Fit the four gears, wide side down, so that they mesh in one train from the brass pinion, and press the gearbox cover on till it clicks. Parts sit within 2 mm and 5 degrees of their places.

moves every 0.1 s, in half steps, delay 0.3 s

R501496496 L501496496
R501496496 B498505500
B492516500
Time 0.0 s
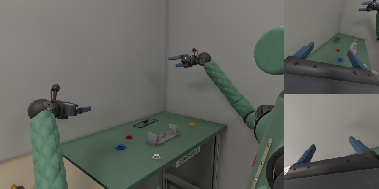C511 R548508602416509553552539576110e673598551 L421555476532515593593512466110e456627345

L502496492 B486528500
B483534499
B485530499
B491518500
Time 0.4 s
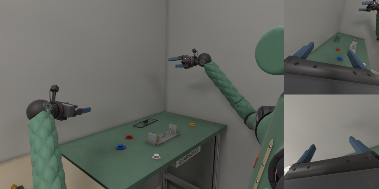C511 R547509598416509553552539576110e673598548 L421555472532516593593511466110e456627341

hold
hold
hold
hold
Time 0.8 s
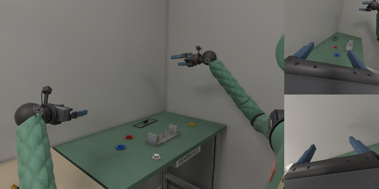C511 R549506583416509554553538576110e674598535 L422554457532515594593512466110e457627328

hold
hold
hold
hold
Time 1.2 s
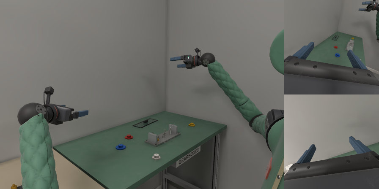C511 R548508586416509553552539576110e674598535 L421555460532516593593512466110e457627328

hold
R501496494500500500460
R499500485500500498460
R495512476499498494460
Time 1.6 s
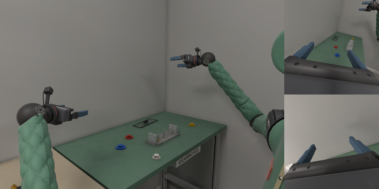C511 R548508586416509553552539576110e674598535 L421555460532516593593512466110e457627328

R488530461496496489460
R481544447495496485476
R474554433494496478500
R470564422493494474500
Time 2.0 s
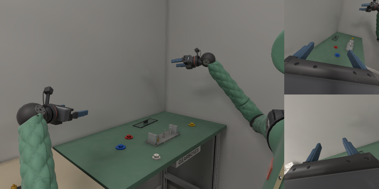C511 R547511582416512553553538576070e674598534 L421555460532516593593512466110e457627328

R473566418493494476500
R471570416493492476500
R472568420493492474500
R471570418493494474500
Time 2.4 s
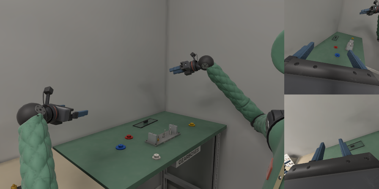C511 R541524568417528549556532576046e675597534 L421555460532516593593512466110e457627328

R470568420493494474500
R472566420493492474500
R475564419493492476500
R474566421493494476500
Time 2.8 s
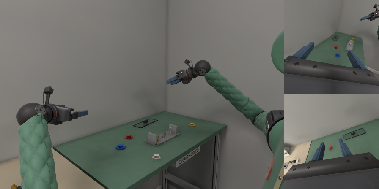C511 R534541550422546543558525577046e676593535 L421555460532516593593512466110e457627328

R475568419491494474500
R473566418491492474500
R475564419493492476500
R475566417493494476500
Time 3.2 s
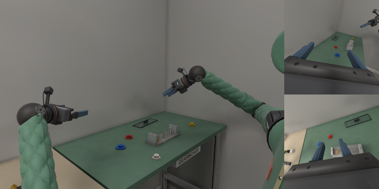C511 R528557533431562537558518579046e676581538 L421555460532516593593512466110e457627328

R475568419493494474500e451352510
R475564419493492474500e434348504
R475566417491492474500e415348498
R476564421491494476500e401362493
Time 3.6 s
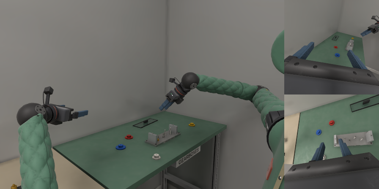C511 R522572516442576531558511581046e672555541 L421555460532516593593512466110e457627328

R475566419493494476500e383380491
R476566423493492478500e376402487
R481562437494494480500e388432490
R486558450495496485500
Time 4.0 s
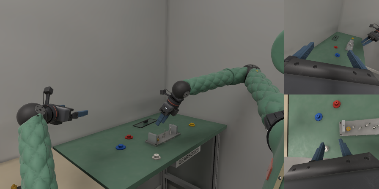C511 R516588498457587524555505583046e655524540 L421555460532516593593512466110e457627328

R492556463496496489500
R493554474497498493500
R497546485
R499536494
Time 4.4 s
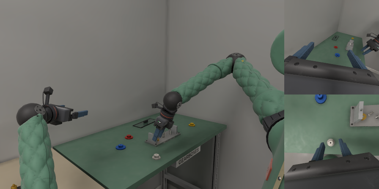C511 R512602486469593519552500585046e632508538 L421555460532516593593512466110e457627328

R503520497
R503506497
hold
R500498498
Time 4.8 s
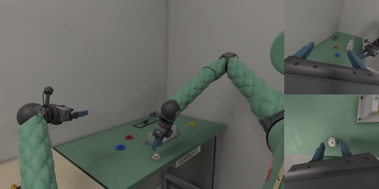C511 R511612483471594518552500585046e622507538 L421555460532516593593512466110e457627328

hold
hold
hold
hold
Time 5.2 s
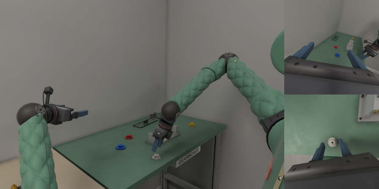C511 R511613483471594518552500585046e621507538 L421555460532516593593512466110e457627328

R503494497
R503492495
hold
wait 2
R500502498500502500490e483508502
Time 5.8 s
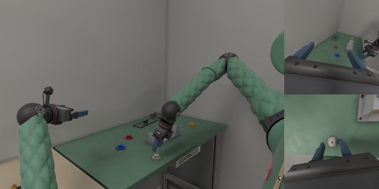C511 R511612483471594518552500585046e622507538 L421555460532516593593512466110e457627328

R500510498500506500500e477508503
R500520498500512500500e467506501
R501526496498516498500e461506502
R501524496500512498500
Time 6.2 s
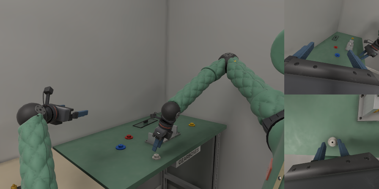C511 R511613483471594518553500585036e621507538 L421555460532516593593512466110e457627328

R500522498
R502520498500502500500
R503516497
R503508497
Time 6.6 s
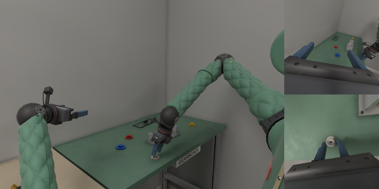C511 R511619483474594521561499580036e616508538 L421555460532516593593512466110e457627328

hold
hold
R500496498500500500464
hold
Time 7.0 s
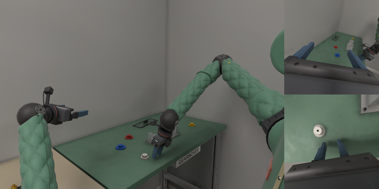C511 R511622483474594520561500579036e614509539 L422555460532516593593512466110e457627328

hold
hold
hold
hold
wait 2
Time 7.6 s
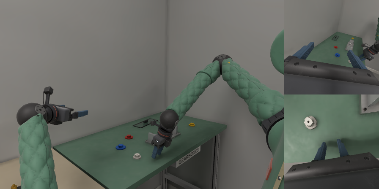C511 R511622483474594520561500579036e614509539 L421555460532516593593512466110e457627328

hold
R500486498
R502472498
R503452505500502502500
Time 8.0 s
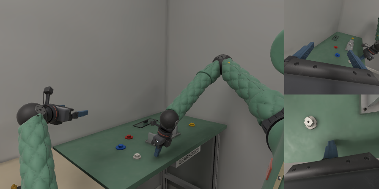C511 R511622483474594520561500579000e614509539 L421555460532516593593512466110e457627328

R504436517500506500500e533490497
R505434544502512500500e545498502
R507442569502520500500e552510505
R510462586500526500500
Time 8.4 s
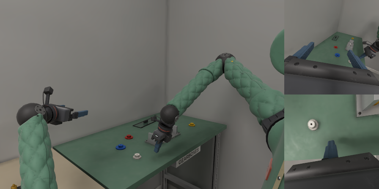C511 R511615484474594520562500578000e618507538 L421555460532516593593512466110e457627328

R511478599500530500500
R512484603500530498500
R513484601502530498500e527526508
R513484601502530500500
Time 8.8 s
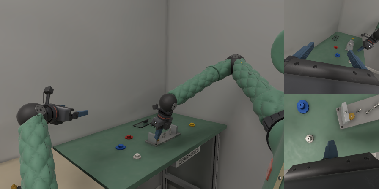C511 R513605501477594524574501567000e631510539 L422555460532516593593512466110e457627328

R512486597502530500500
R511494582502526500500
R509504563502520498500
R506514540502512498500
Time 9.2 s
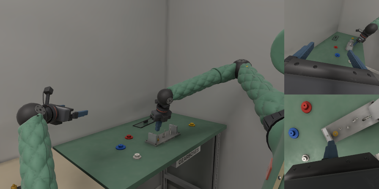C511 R516602524483594528587501549000e642516540 L421555460532516593593512466110e457627328

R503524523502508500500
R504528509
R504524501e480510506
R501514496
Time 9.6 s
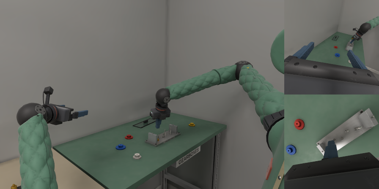C511 R517605536488594531593500537000e644519541 L421555460532516593593512466110e457627328

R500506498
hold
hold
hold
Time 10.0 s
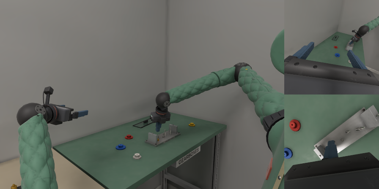C511 R517610537488594531593500536000e644521542 L422555460532516593593512466110e457627328

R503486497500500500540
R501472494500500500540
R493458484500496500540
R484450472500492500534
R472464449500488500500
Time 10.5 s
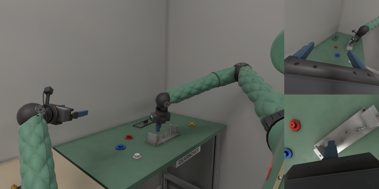C511 R517610537488594531593500536000e644521542 L421555460532516593593512466110e457627328

R462488430500484500500
R454508418500480500500e416462492
R450518411502478500500e406466492
R448524409502478502500e400468489
